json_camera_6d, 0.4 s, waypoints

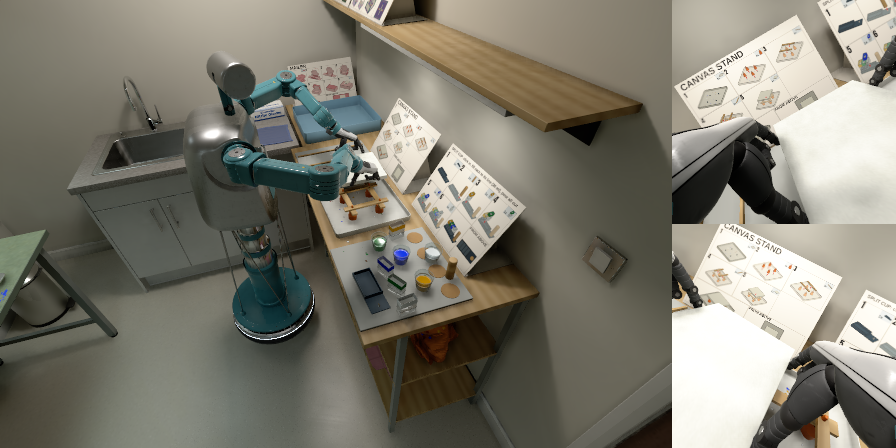R 126 -182 1445, -1 53 85, 97 -22 15, 72, tips 16 -13 123, 15 106 124, 6 43 74. L 72 -319 1594, 13 87 47, -96 23 -18, 71, tips 9 11 122, 15 -107 123, 6 -43 74. Base. Camera 1832, -6 -75 -66
{"right": {"position": [0.126, -0.182, 1.445], "rotation": [-0.261, -0.819, 0.510, 0.965, -0.215, 0.148], "gripper": 0.072, "thumb": [0.016, -0.013, 0.123], "index": [0.015, 0.106, 0.124], "middle": [0.006, 0.043, 0.074]}, "left": {"position": [0.072, -0.319, 1.594], "rotation": [0.263, 0.427, -0.865, -0.956, 0.235, -0.175], "gripper": 0.071, "thumb": [0.009, 0.011, 0.122], "index": [0.015, -0.107, 0.123], "middle": [0.006, -0.043, 0.074]}, "base": [0.000, 0.000, 0.000]}

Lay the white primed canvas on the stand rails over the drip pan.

{"right": {"position": [0.128, -0.133, 1.385], "rotation": [-0.277, -0.812, 0.513, 0.961, -0.227, 0.159], "gripper": 0.070, "thumb": [0.029, -0.010, 0.124], "index": [0.018, 0.106, 0.124], "middle": [0.006, 0.043, 0.074]}, "left": {"position": [0.073, -0.258, 1.526], "rotation": [0.272, 0.400, -0.875, -0.952, 0.246, -0.183], "gripper": 0.056, "thumb": [0.018, 0.010, 0.122], "index": [0.020, -0.094, 0.126], "middle": [0.006, -0.044, 0.074]}, "base": [0.000, 0.000, 0.000]}
